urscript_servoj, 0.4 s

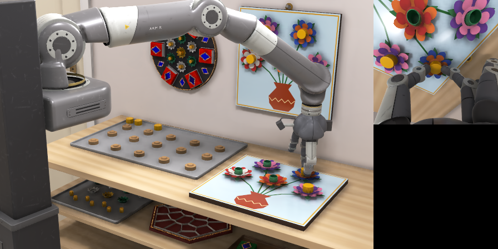R joints 24 78 -7 47 -6 63 -90, 720 -320 857, 2 2 -100, 75 66 3, 24, tips 0 -24 175, 30 119 162, 0 22 177, -30 113 166. Torso joints 903. Base. Camera -680 -1134 1527, 69 65 -32, 69 -72 1
servoj([0.4102, 1.3682, -0.1266, 0.8238, -0.1113, 1.1080, -1.5677])
rq_move(215)
set_thumb([0.000, -0.024, 0.175])
set_index([0.030, 0.119, 0.162])
set_middle([0.000, 0.022, 0.177])
set_ring([-0.030, 0.113, 0.166])
set_torso([0.903])
set_base([0.000, 0.000, 0.0000])

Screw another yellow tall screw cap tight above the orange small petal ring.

servoj([0.3463, 1.3674, -0.2629, 0.8485, 0.0443, 1.0893, -0.8843])
rq_move(240)
set_thumb([0.000, 0.000, 0.165])
set_index([0.030, 0.124, 0.157])
set_middle([0.000, -0.014, 0.160])
set_ring([-0.030, 0.117, 0.164])
set_base([0.000, 0.000, 0.0002])
